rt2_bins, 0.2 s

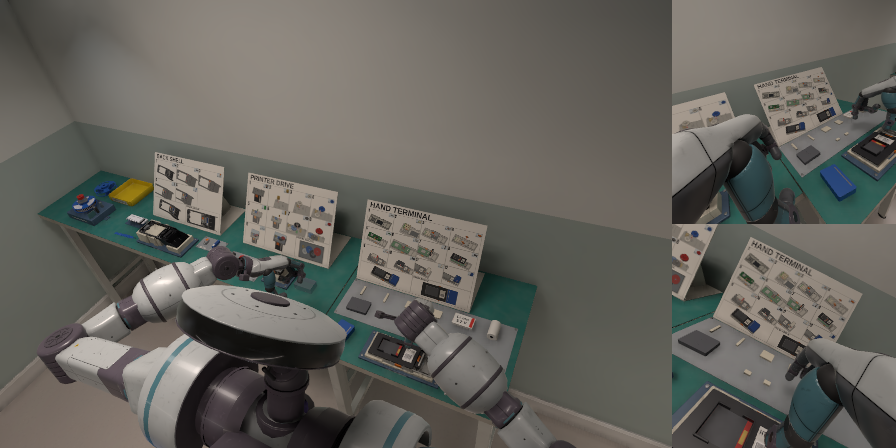R 617 -26 89, 1 13 -99, 100 1 1, 54, tips 22 8 153, 22 111 155, 9 54 93. L 555 363 175, 3 -40 -92, -96 25 -14, 31, tips 23 -22 137, 24 -94 138, 9 -54 93. Base. Camera -170 -356 1259, 63 44 -64, 47 -87 -13

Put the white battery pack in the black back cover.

0 147 113 128 139 128 128 169 128 133 128 128 122 128 128 128 128 128 128 128 128 128 128 186 128 128 128 128 128 128 128 128 128 128 128 128
